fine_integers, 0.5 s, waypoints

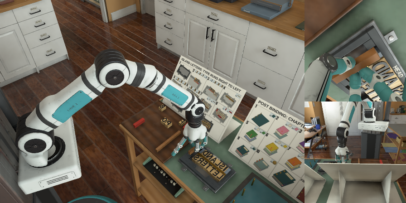R 675 -36 66, 4 -10 -99, 37 -92 10, 12, tips 0 -14 147, 104 -34 137, 8 11 147, -8 11 147, -108 -35 133. Base. Camera 288 -684 1057, 21 70 -68, 94 -33 -5
67494,-3570,6616,29866,5711,305,1160,0,-1356,14672,10354,-3391,13676,826,1131,14656,-811,1121,14700,-10831,-3546,13334,0,0,0

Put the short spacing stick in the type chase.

67527,-3726,5245,29589,5657,351,0,0,-952,14494,10375,-3396,13646,740,930,14565,-796,844,14600,-10815,-3546,13364,-1,5,0
